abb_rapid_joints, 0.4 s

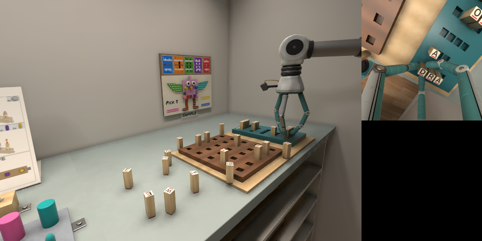R joints 97 73 -89 104 -90 94 -65, 478 -357 53, 0 -2 -100, 11 -99 2, 19, tips 0 -13 199, 15 8 199, -15 9 199. Torso joints 286. Base. Camera 183 303 258, 81 -53 -23, -56 -83 -5
MoveAbsJ [97.5,72.8,-89.1,104.4,-89.8,93.8,-64.9], vmax, fine, tool0;
g_MoveTo 18.6;
Set_thumb [0.0,-13.2,198.7];
Set_index [14.5,7.7,199.3];
Set_middle [-15.1,8.6,199.1];
Set_torso [285.6];
Set_base [0.0,0.0,0.0];

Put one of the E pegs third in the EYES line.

MoveAbsJ [98.1,72.7,-88.6,104.3,-89.4,94.7,-64.7], vmax, fine, tool0;
g_MoveTo 24.8;
Set_thumb [0.0,-18.1,198.7];
Set_index [16.4,9.6,199.3];
Set_middle [-17.1,10.2,199.2];
Set_base [0.1,0.2,0.0];
